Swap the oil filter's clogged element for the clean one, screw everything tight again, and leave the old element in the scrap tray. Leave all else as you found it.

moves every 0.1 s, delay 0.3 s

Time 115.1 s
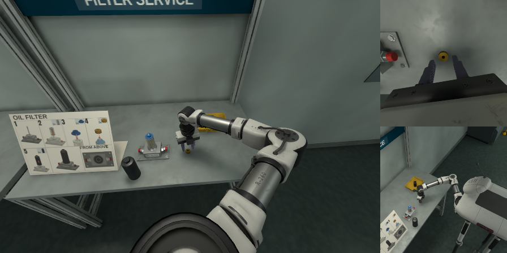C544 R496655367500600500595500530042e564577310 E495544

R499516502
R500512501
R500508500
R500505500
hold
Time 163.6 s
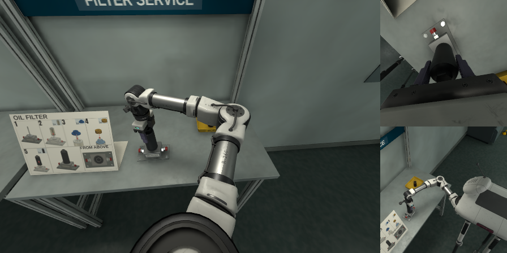C544 R448629366499600500552500586058e533572331 E495544

R502501498500560499500
R502501498500560499500
R502501498500559499500
R501501497500559499500
R501501497500560499500
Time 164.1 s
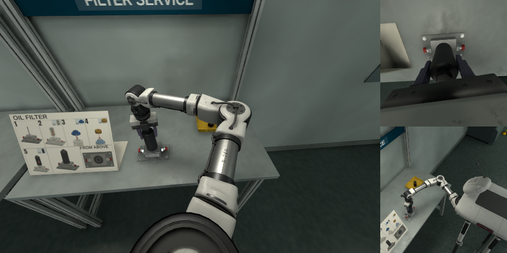C544 R449630366499600500600501503058e533569331 E495544

R500501497500560499500
R500501497500558499500e499497500
R499501498500551499500
R499501498500541499500
R499500499500524499500
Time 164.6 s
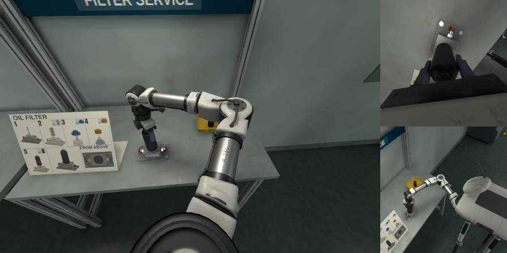C544 R449630366499600501547501412058e533566330 E495544

hold
hold
R498500499
R500499500500500500500
hold
